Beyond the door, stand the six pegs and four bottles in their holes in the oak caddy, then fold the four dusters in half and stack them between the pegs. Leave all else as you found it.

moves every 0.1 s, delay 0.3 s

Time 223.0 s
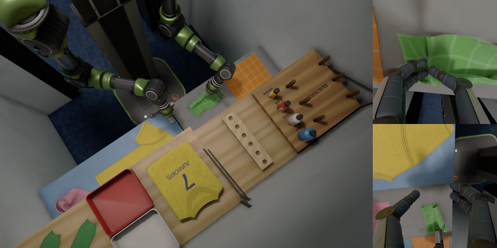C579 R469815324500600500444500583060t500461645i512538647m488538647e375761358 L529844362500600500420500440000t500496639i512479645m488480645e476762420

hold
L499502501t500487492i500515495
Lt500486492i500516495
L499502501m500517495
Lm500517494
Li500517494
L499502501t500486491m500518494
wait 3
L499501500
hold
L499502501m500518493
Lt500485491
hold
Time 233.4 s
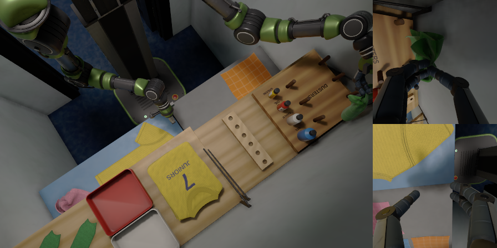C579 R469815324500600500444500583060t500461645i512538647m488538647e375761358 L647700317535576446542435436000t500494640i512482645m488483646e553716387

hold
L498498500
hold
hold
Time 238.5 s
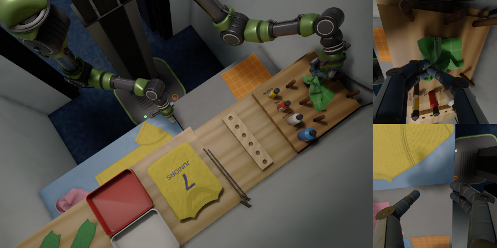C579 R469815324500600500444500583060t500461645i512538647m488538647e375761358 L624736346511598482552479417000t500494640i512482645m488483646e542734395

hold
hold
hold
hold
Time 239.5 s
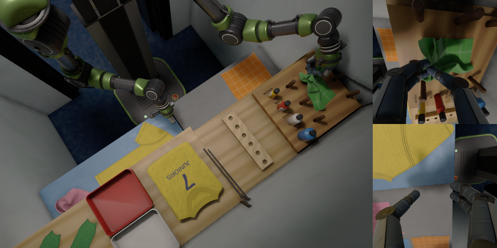C579 R469815324500600500444500583060t500461645i512538647m488538647e375761358 L624737348510598484552481417000t500494640i512482645m488483646e542734395

L515468476490499494500
L515468476490500494500
L515469475491500494500
L516469475491500494500
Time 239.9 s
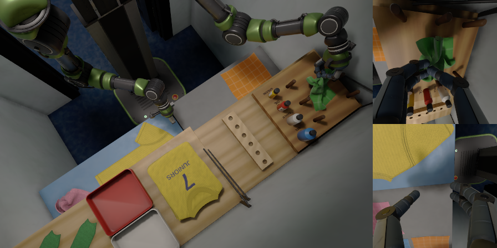C579 R469815324500600500444500583060t500461645i512538647m488538647e375761358 L629728340516595474551470420000t500494640i512482645m488483646e546729393

L516471474491499494500
L517471473491499494500
L517473473492500494500
L517474472492500495500
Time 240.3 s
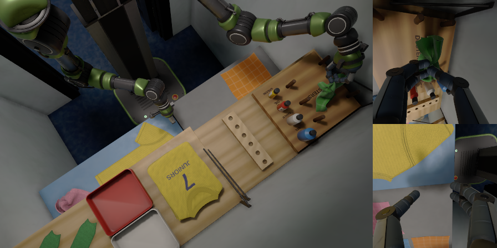C579 R469815324500600500444500583060t500461645i512538647m488538647e375761358 L635718331522591465549458423000t500494640i512482645m488483646e549724390

L517476471492500495500
L517480471492500495500
L515486474494500496500
L512493479495500497500
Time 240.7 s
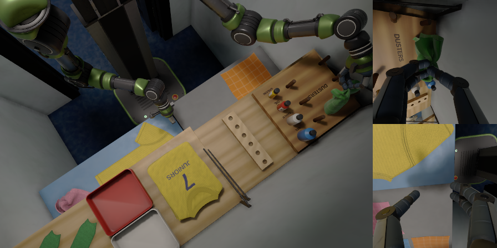C579 R469815324500600500444500583060t500461645i512538647m488538647e375761358 L642709322528586457547449428000t500494640i512482645m488483646e552718387

L506501487
L501507495499500499500
L496515502502500500500
L494520506503500501500
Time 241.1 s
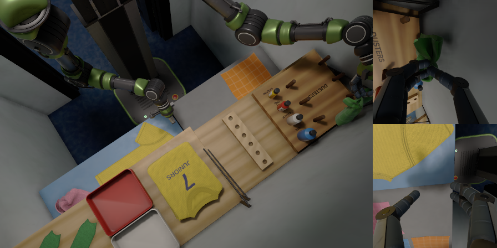C579 R469815324500600500444500583060t500461645i512538647m488538647e375761358 L647705314531582451544442431000t500494640i512482645m488483646e554713384

L492522509504499502500
L491523511504499503500
L490522513505500503500
L489520515506500504500
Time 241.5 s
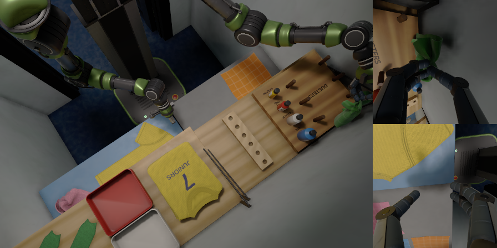C579 R469815324500600500444500583060t500461645i512538647m488538647e374761358 L647710314530583452545444431000t500493640i512482645m488483646e553716384

L488519516507500504500
L487518517508500505500i500515495
L487518517508500505500
L487518518508500505500
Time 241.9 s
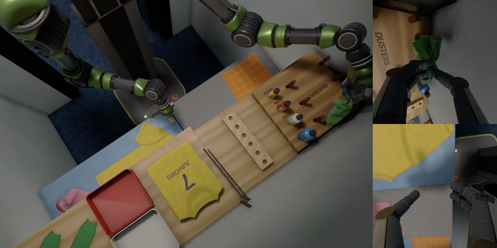C579 R469815324500600500444500583060t500461645i512538647m488538647e375761358 L644718318527586457547449428000t500493640i512482645m488484645e551720386

L488518518508500505500
L488518518508501505500
L488519518508501505500
L488519517509501505500
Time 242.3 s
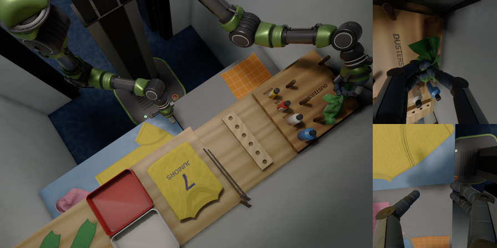C579 R469815324500600500444500583060t500461645i512538647m488538647e375761358 L640724324522591465550459424000t500493640i512483645m488484645e549723387

L489519516509500506500
L489520516509500506500
L490521516509501506500
L490521515509501506500
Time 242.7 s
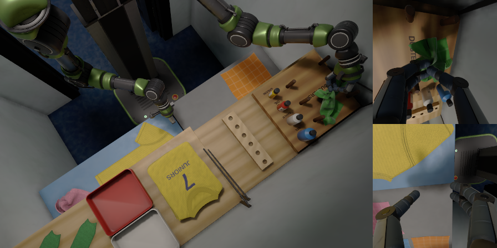C579 R469815324500600500444500583060t500461645i512538647m488538647e375761358 L637731330517595474551469420000t500493640i512483645m488484645e548725389

L491517513508501505500
L492513510507501504500m500516494
L495507506
hold
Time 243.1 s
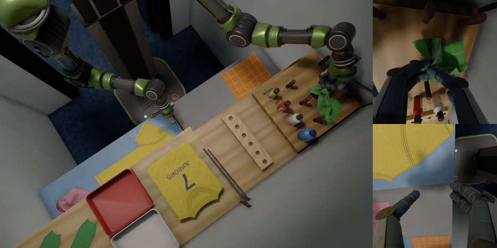C579 R469815324500600500444500583060t500461645i512538647m488538647e375761358 L634739335510598483552481417000t500493640i512483645m488484645e547726389

Lt500485490
hold
hold
hold
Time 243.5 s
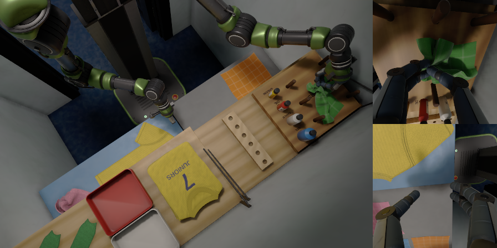C579 R469815324500600500444500583060t500461645i512538647m488538647e375761358 L632742337507599488552486416000t500493640i512483645m488484645e547726389

L497501502501500500500i500515494
L496503504502500501500
L494507507504500502500
L494509509505499503500
L493511510506499503500
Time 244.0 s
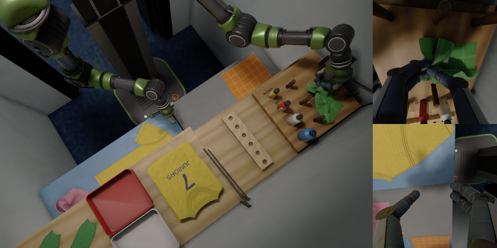C579 R469815324500600500444500583060t500461645i512538647m488538647e375761358 L632742337507599489552487416000t500493640i512483645m488484645e547726389

L493511510506500503500
L492511510505500503500
L492511511504500503500
L493510510504500502500
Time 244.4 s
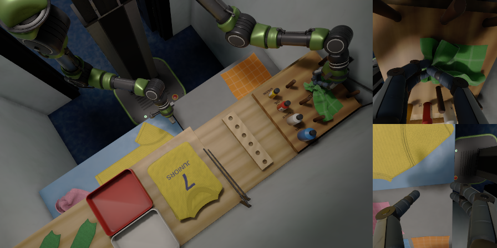C579 R469815324500600500444500583060t500461645i512538647m488538647e375761358 L630746340504600495553494415000t500493640i512483645m488484645e547727389

L495507508m500516493
L496504504502500501500
L497501502
hold
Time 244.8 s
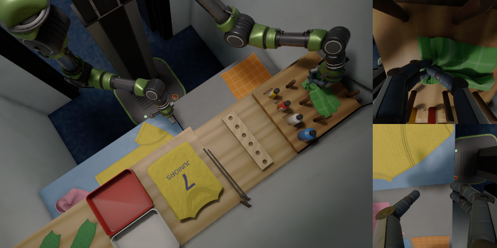C579 R469815324500600500444500583060t500461645i512538647m488538647e375761358 L628749344501600499553499415000t500493640i512483645m488484645e546728390

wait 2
L498500500
hold
L498501500
L499501501
L499501501
hold
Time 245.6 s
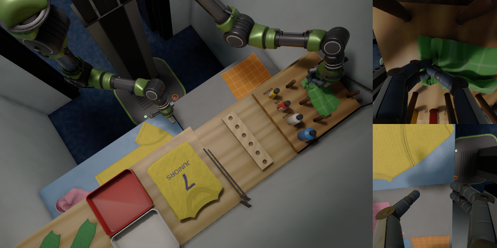C579 R469815324500600500444500583060t500461645i512538647m488538647e375761358 L628750344500600500553500415000t500493640i512483645m488484645e545728390

hold
L498500500t500486491i500514495
L498500501t500500498i500505498m500506497
L497500502t500528505i500488501m500488501
L497500503t500547506i500476502m500475502
L496499504t500542505i500476502m500474502
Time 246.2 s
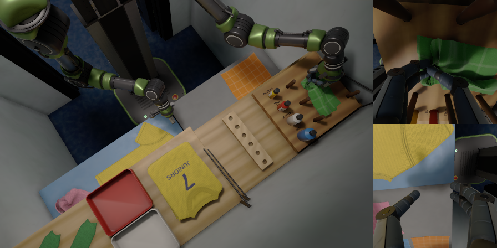C579 R469815324500600500444500583060t500461645i512538647m488538647e375761358 L628750344500600500553500415000t500493640i512483645m488484645e545729390

Lt500531499
L496499504t500520498
L496499503t500513498
L496499504t500502500m500499500
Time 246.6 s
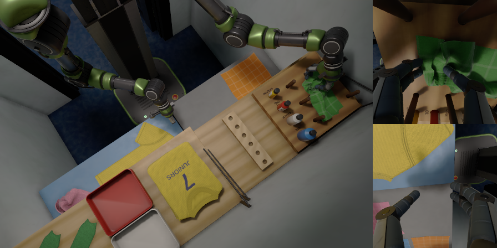C579 R469815324500600500444500583060t500461645i512538647m488538647e375761358 L628751345500600500553500415057t500536646i512462647m488462647e545729391

L497500503t500495501
L497500503t500493501
L497501503
L496502504t500497500
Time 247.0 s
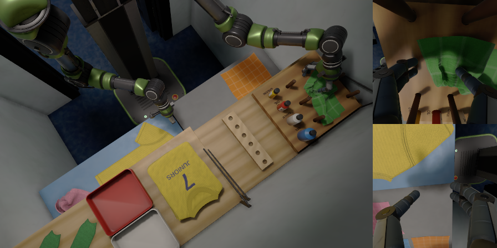C579 R469815324500600500444500583060t500461645i512538647m488538647e375761358 L627751346500600500553500415074t500549645i512459647m488458647e544730391

L496502504
L496502504t500498500
L497502504
L497502504
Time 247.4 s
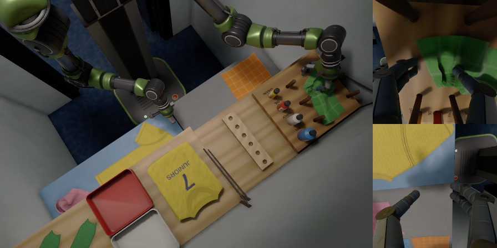C579 R469815324500600500444500583060t500461645i512538647m488538647e375761358 L626751347500600500553500415068t500544645i512459647m488458647e544731392

L496502504
L496502505m500499500
L496502505t500498501
L496502505
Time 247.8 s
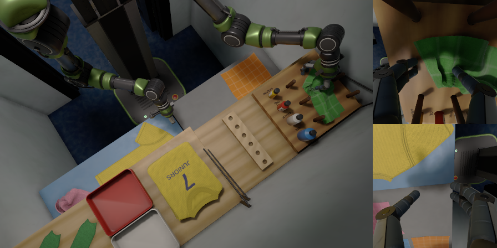C579 R469815324500600500444500583060t500461645i512538647m488538647e375761358 L626752348500600500553499415068t500544645i512459647m488459647e543732392

L496502505i500499500
Lt500497500m500498500
L497502504
hold
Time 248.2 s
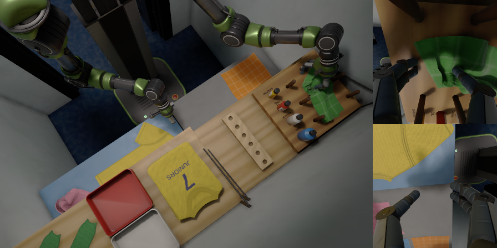C579 R469815324500600500444500583060t500461645i512538647m488538647e375761358 L625752349501600499553499415068t500544646i512459647m488459647e542733393

Lt500497500
hold
hold
L499496500
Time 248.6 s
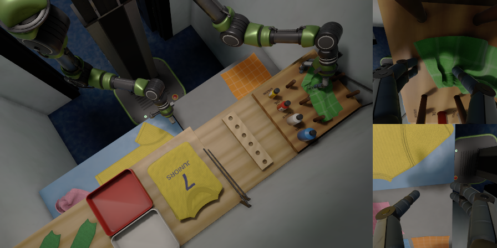C579 R469815324500600500444500583060t500461645i512538647m488538647e375761358 L624752350501600499553499415068t500543646i512458647m488458647e542733393

L499491500
L499484499
L499477497t500500499m500501500
L498474494t500502500
L497474490501501501500
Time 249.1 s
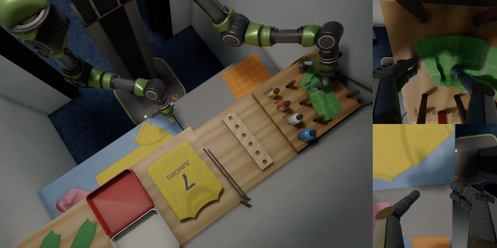C579 R469815324500600500444500583060t500461645i512538647m488538647e375761358 L625750350500600500553500415066t500541646i512458647m488457647e543732393

L496475487
L496476485500502500500
L496480486
L496484489
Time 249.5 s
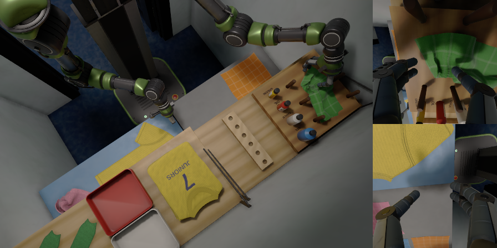C579 R469815324500600500444500583060t500461645i512538647m488538647e375761358 L624742347499600501553501415068t500543646i512458647m488458647e546728390

L497489493
L498494497500500500500
hold
L498499500
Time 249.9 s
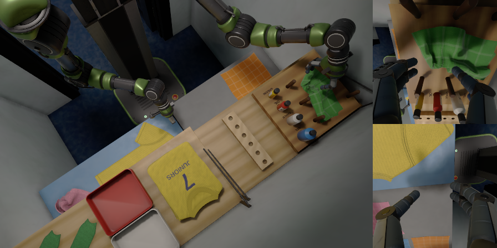C579 R469815324500600500444500583060t500461645i512538647m488538647e375761358 L624736343500600500552500414068t500543646i512458647m488458647e547725388

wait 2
L499502498500499500500t500492500i500508500m500508500
L500505496500497500500t500497500i500502500m500502500
L502510492500495500500t500488498i500509499m500509499
L502514490500494499500t500495500i500505500m500505500
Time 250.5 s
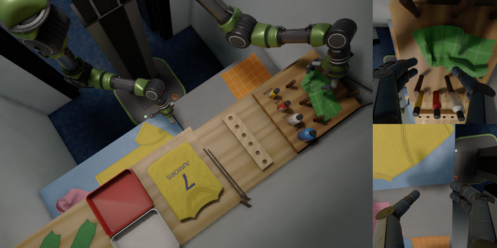C579 R469815324500600500444500583060t500461645i512538647m488538647e375761358 L624736342500600500552501414067t500543646i512458647m488458647e547725388

L502518490500494499500t500496500i500505500m500505500
L501520493t500495500i500504500m500504500
L500521496500497500500t500484496i500512498m500512498
L499521498t500501500i500501500m500501500
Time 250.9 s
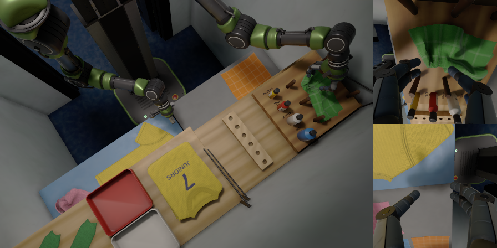C579 R469815324500600500444500583060t500461645i512538647m488538647e375761358 L625740340500600500556501417050t500533645i512466646m488466646e546726386

L498518499
L498515500
L498509500t500503501
hold
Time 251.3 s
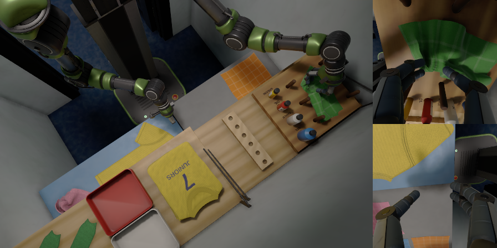C579 R469815324500600500444500583060t500461645i512538647m488538647e375761358 L625747338500600500559501419038t500527644i512472646m488472646e544728387

hold
hold
hold
L499500500
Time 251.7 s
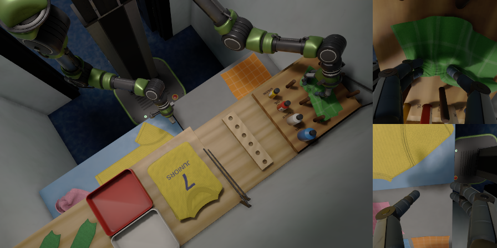C579 R469815324500600500444500583060t500461645i512538647m488538647e375761358 L625750338500600500559501419046t500532646i512469646m488469646e544729387

L499501500
L499502500
L498502501m500499501
Lt500501500
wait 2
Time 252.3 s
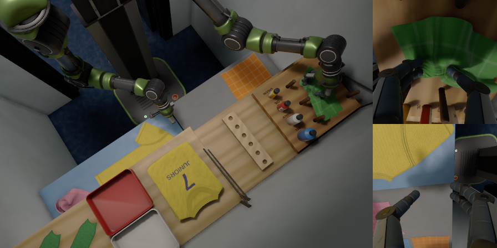C579 R469815324500600500444500583060t500461645i512538647m488538647e375761358 L625751338500600500559501419046t500532646i512469646m488469646e544729387

L499501500
L499502500
Lm500500499
hold
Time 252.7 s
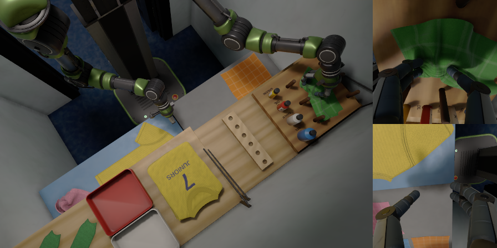C579 R469815324500600500444500583060t500461645i512538647m488538647e375761358 L625751338500600500559500419047t500532645i512469646m488468647e543729387

hold
hold
L498502501500500500500m500501500
hold
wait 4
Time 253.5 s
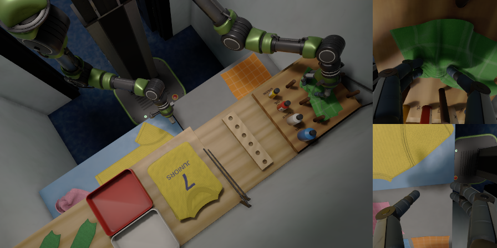C579 R469815324500600500444500583060t500461645i512538647m488538647e375761358 L625751338500600500559500419046t500532645i512469646m488468646e543729387

hold
L498503501t500511500i500491500m500491501
L498503502t500522499i500483500m500480500
L497502503t500533498i500476500m500468499
L496502504t500532497i500481500m500467497
L496502504t500523496i500486499m500472496
L496501505t500504500m500483496
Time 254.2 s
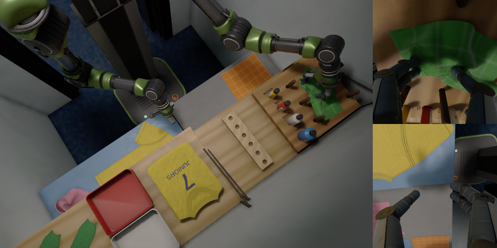C579 R469815324500600500444500583060t500461645i512538647m488538647e375761358 L625751338500600500559500419081t500552645i512454647m488454647e543730387

L496501505t500495502i500499500m500496500
L496501505t500481504i500510501m500516503
L496501504t500492502i500501501m500510503
L496502504t500495501m500509502
